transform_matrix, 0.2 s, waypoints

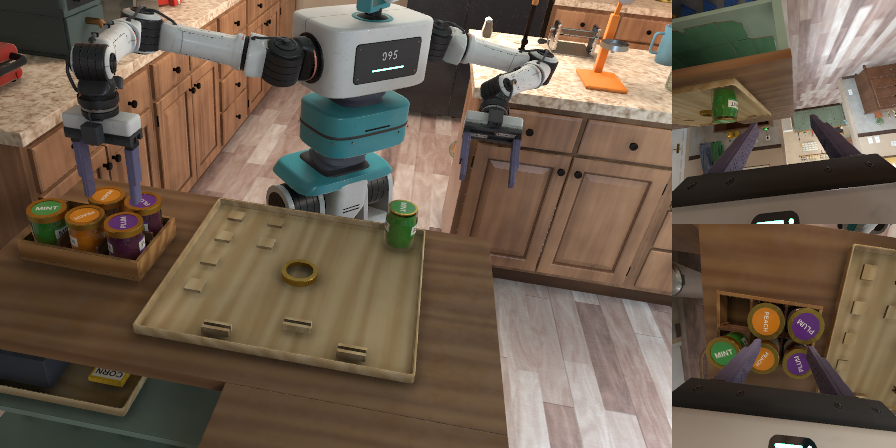R 152 -680 1038, 0 0 -100, 73 68 0, 85. L 477 36 1049, 60 -65 -47, 73 68 0, 95. Base. Camera 1176 -938 1636, -66 52 -54, 58 81 8
right matrix: -0.683 0.730 0.000 0.152 0.730 0.683 0.000 -0.680 0.000 0.000 -1.000 1.038; gripper: 0.085
left matrix: -0.321 0.732 0.601 0.477 0.345 0.681 -0.646 0.036 -0.882 0.000 -0.471 1.049; gripper: 0.095
base: 0.000 0.000 0.000

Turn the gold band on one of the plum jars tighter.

right matrix: -0.376 0.927 0.000 0.177 0.927 0.376 0.000 -0.680 0.000 0.000 -1.000 1.038
left matrix: -0.321 0.733 0.600 0.477 0.345 0.681 -0.646 0.036 -0.882 0.000 -0.471 1.049
